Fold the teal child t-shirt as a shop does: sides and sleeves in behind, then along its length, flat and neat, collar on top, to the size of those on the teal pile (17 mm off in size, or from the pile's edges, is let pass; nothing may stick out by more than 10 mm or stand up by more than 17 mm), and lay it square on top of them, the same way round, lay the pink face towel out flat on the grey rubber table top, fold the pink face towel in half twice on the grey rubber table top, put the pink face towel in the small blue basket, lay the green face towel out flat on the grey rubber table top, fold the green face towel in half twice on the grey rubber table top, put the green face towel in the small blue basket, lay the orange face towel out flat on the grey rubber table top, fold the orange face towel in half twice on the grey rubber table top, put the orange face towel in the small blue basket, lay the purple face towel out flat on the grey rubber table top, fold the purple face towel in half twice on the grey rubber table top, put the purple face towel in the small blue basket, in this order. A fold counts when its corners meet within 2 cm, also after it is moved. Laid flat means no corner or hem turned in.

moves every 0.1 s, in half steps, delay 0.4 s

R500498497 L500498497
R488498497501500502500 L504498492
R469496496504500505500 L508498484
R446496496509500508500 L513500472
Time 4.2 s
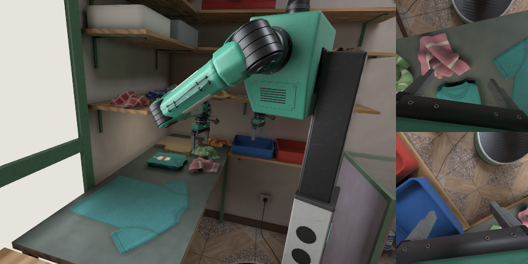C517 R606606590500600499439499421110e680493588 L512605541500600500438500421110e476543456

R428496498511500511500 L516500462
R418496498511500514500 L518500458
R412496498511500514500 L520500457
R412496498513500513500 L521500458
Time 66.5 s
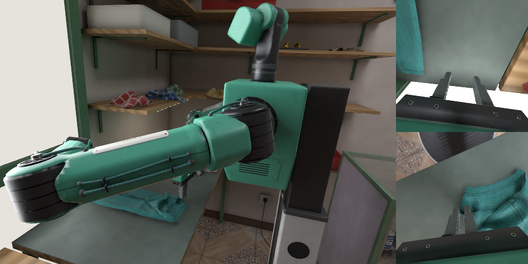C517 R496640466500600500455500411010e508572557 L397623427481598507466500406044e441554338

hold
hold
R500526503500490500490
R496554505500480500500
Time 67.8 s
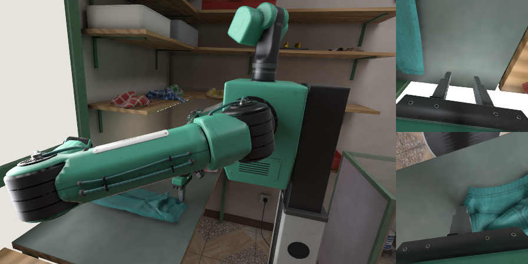C517 R495645467501600500463500407000e509573557 L397623427481598507466500406044e442554338

R503510500
R502510499
R502510499
R503510500
R503512500
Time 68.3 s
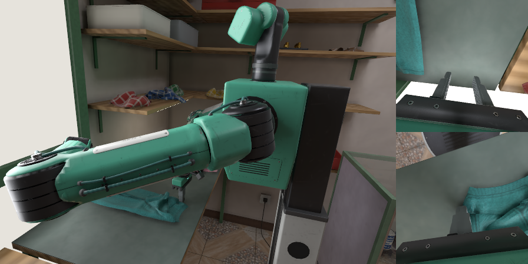C517 R495646467501600500463500407000e510573557 L397623427481598507466500406044e442554338

hold
R503510500
hold
hold
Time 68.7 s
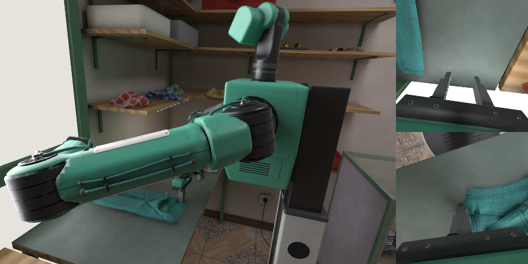C517 R495647467500600500463500407000e510574557 L397623427481598507466500406044e442554338

R503508500
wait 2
R501486502500500500510
R500460503500500500524
R498440507498500501500
R498430517494500502511
R502436539488500504500
R508448559485500507505e575448573
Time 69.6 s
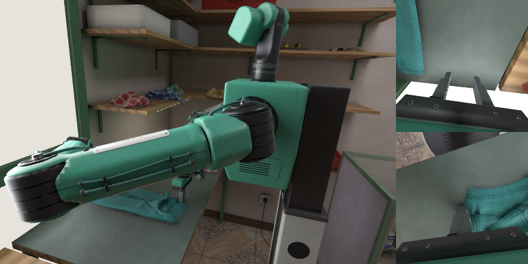C517 R495646467500600500463500407006e510573557 L397623427481598507466500406044e442554338

R512466561486500505500e580454567
R510480548490500503500
R505492526494500502500
hold
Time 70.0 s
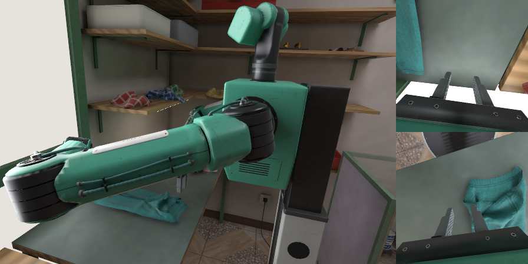C517 R494633472498600495463495407035e514566565 L397623427481598507466500406044e442554338

hold
hold
hold
hold
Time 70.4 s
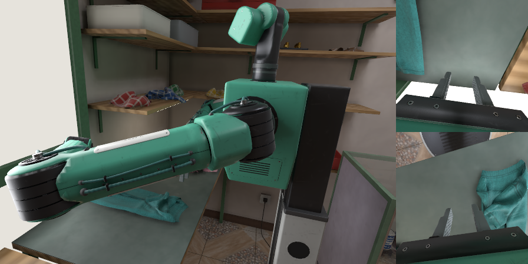C517 R495628482495599487463487408040e529559576 L397622428481598507466500406044e442554338

hold
hold
hold
Re504510499
Re513528497
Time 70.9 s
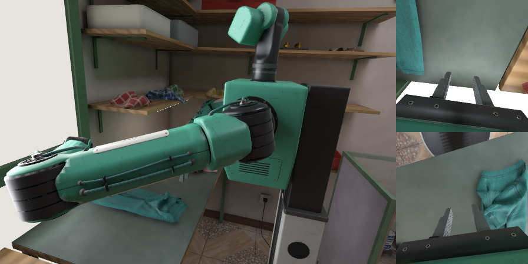C517 R495628482495599487464486408040e529559576 L397623427481598507466500406044e441554338

Re522544496
R503500500e525548493
Re527548492
Re524548489
Re523546487
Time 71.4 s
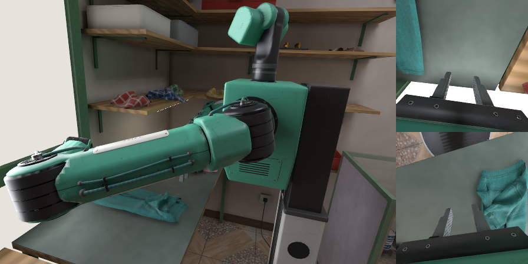C517 R495628482495599487464486408040e530562576 L397623427481598507466500406044e441554338

Re517534489
hold
hold
R497498502502500503500 L517498502500492500500
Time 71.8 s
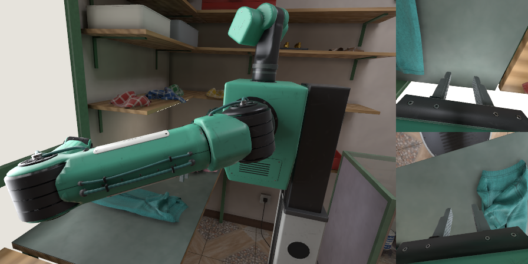C517 R495628482495599487463486408040e536572574 L397623427481598507466500406044e442554338

R492498506504500505500 L534498504500484497497
R485498509505500506500 L552498505500478497500
R477498513505500509500 L563498506500472497500
R471498512506500511500 L566500507502470496500
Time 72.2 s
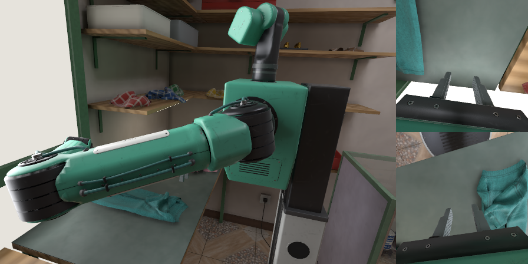C517 R495628482495599487464486408040e539576573 L397623427481598507467500406044e441554338

R468500515506500511500 L565500508501470494496
R465500514506500511500 L565502508499470496500
R463498514507500509500 L565502508499470496500
R460498514507500509500 L565502508501470494500
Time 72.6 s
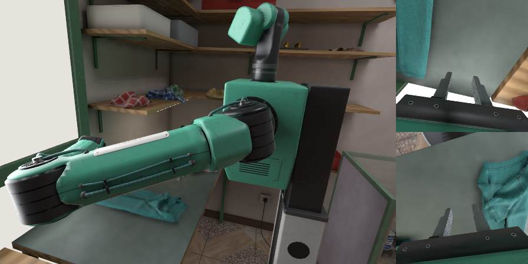C517 R491628485489599491464487407040e538576573 L409623429482598504485501401041e442555338

R458498515506502511500 L563502506501468494496
R457498516506502511500 L563504506501468494500
R455498514506500511500 L562502508499470496500
R453498514506500511500 L560502509499470496500
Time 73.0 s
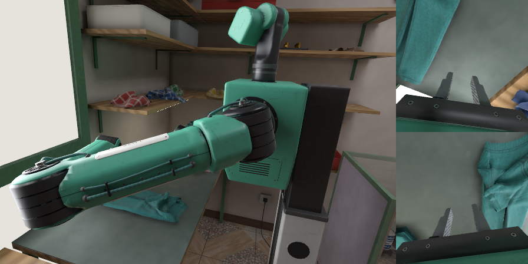C517 R484628488483598495465489407040e537575573 L421623431484599501505501400037e442558339

R451498515506500511500 L559504510501470494496
R448498515505500509500 L557504509502470496500
R445498515505500506500 L559502507502470496500
R435498515e469492489 L563504509502470496500
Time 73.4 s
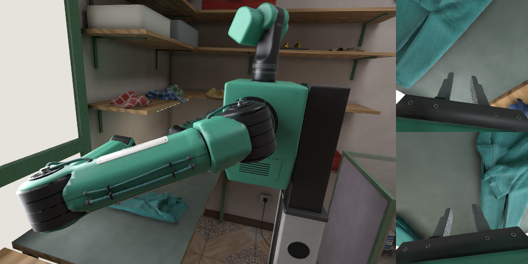C517 R472628491474597500465490407040e534575572 L436624433489599497531501405033e443562341

R424500513500500500500e461490485 L563504512503470498500
R411502513e454494477 L563506512503468498500
R405502511499498498500 L564506511503468498497
R401502509 L564508511503470498500
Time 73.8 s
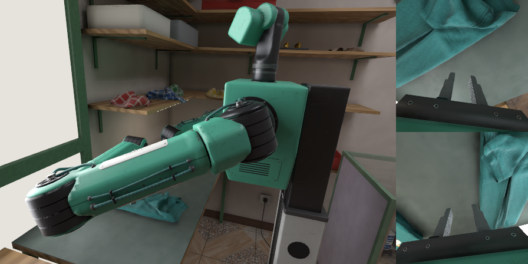C517 R460628495469595503466492406040e531575570 L449625435493600496552500415029e443567344

R401502509499500498500 L563508512503470498500
R408502508 L557508511503470498500
R414500506500498500500e448492462 L550510509503470498500
R430500504500498500500e453490466 L545514508503470498500
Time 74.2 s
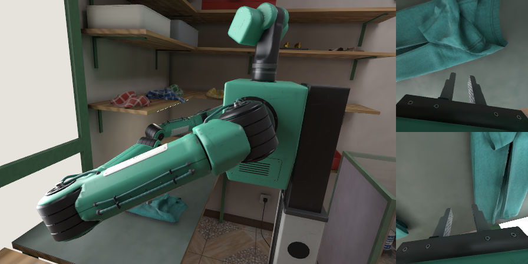C517 R440629498471596502466492406040e521574566 L463627437496600497571501430026e445573348

R447500503499500498500 L536518505503470498500
R468500502 L524524502503472498500
R487498500 L516534501502476499500
R497498500 L510542497500484500500
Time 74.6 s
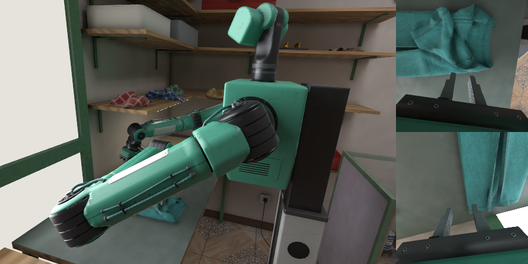C517 R420630499472596502467492406040e510573558 L474630440498600499585501448026e447580353

L505544496500490500500
L499538493
L500528490
L497518487500500500497
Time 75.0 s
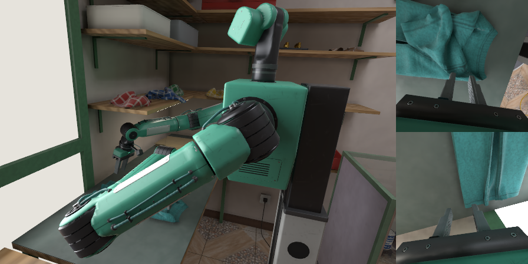C517 R414630500473596501467492406040e505572554 L479635441500600500593500464026e451587353

L498510484
L495506481
L496504478
L496502478
